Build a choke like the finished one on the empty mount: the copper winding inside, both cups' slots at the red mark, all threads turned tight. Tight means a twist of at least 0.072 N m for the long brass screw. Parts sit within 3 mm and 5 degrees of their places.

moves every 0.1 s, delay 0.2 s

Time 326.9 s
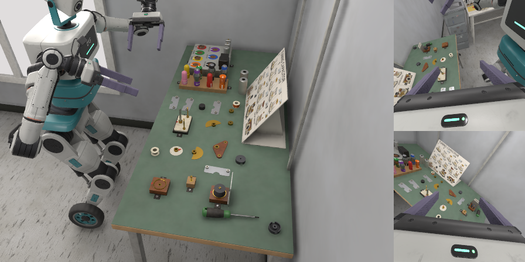C542 R448664483586549515532472409128e362692439 L442681581493559419402511516128e422698679

hold
B504500502
B514500507
B528500513
B542501520
B552501524
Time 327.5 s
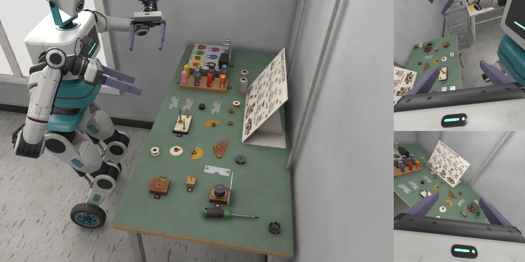C542 R452663484586549516533472410128e365692439 L445681582495559419402512515128e424698680

R502501501 B557501527
B559502528
B558502528
L500500501 B553501526
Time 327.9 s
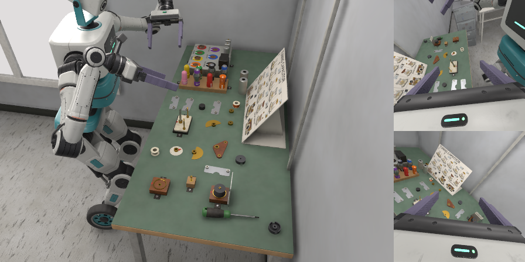C542 R483664491584549523540472413128e396692440 L468681589501559419401511507128e437698684

B544501521
B533501516
B520500510
hold
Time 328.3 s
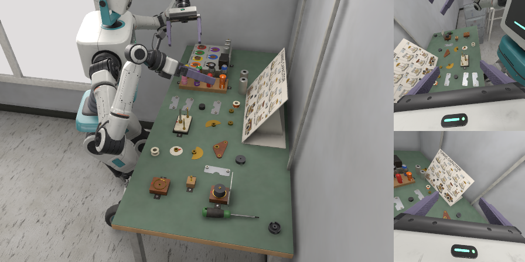C542 R511664501582550529546472416128e430691443 L489681597506559419401511500128e452698690

hold
L498499499
hold
R501500500
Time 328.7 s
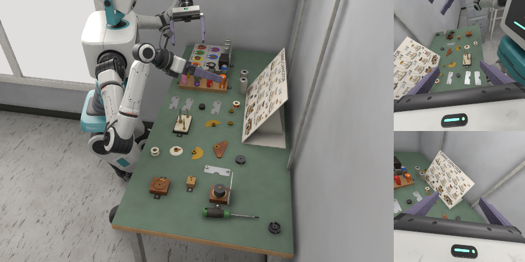C542 R514664502582549530547472416128e437691445 L491681598507559419401511499128e455698691

hold
hold
hold
R503504496500502500460
R506508490501504501460
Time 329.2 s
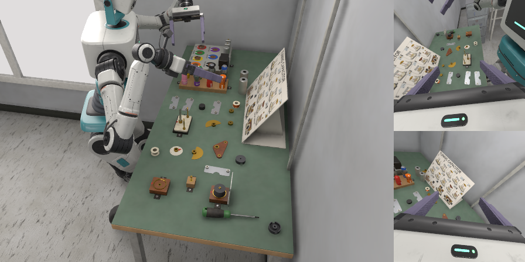C542 R514664502582549530547472416128e437691444 L491681598507559419401511499128e455698691

R511516481502506502460
R516522472503509502500
R521528465503513502460
R523532460503515502465
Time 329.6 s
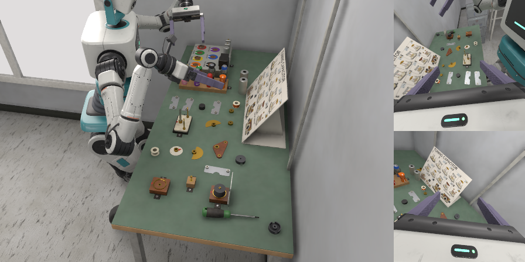C542 R518669496583550525542475413108e437696446 L491681598507559419401511499128e455698691

R524534458504516503500
R524534458504516503500
R524534458503515503500
R524534458503515502500
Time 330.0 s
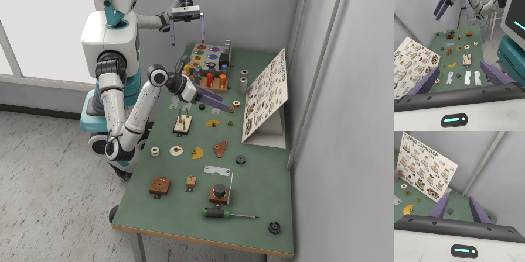C542 R529683479585552510522482404062e435708451 L491681598507559419401511499128e455698691

R524534458503516502500
R524534458504516503500
R523534458504516503500
R523534458503516502500
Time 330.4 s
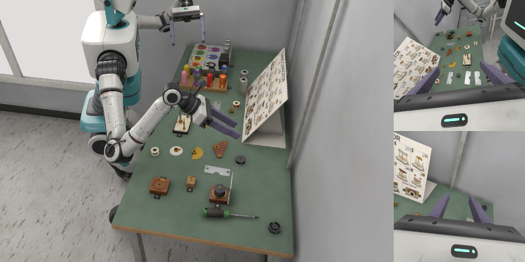C542 R539698460583556493500487401062e432714454 L491681598507559419401511499128e455698691

R523534458503515502500
R524533458504515502500
R523533459504516502500
R523533459504516502500
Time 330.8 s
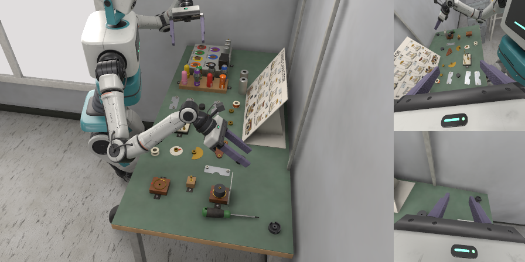C542 R549713442577560478478493403062e435715455 L491681598507559419401511499128e455698691

R523533458503515502500e527500510
R523533459503515502500e529494508
R523533461504515502500e528482501
R522531459504515502500e530474499
